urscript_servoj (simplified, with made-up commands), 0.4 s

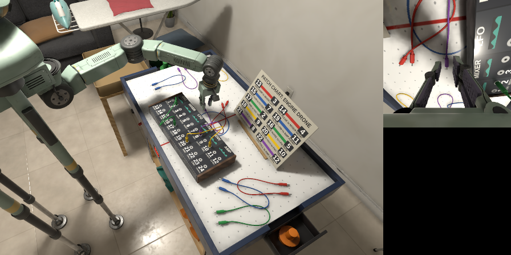R joints 4 96 91 71 89 97 43, 721 -371 822, 6 12 -99, -89 46 0, 26. Torso joints 603. Base. Camera 54 -855 1660, 47 41 -78, 66 -75 0
servoj([0.0763, 1.6743, 1.5953, 1.2372, 1.5554, 1.6873, 0.7424])
rq_move(200)
set_torso([0.603])
set_base([0.000, 0.000, 0.0000])

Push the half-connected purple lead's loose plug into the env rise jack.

servoj([0.0624, 1.6327, 1.6309, 1.2596, 1.5923, 1.6365, 0.7147])
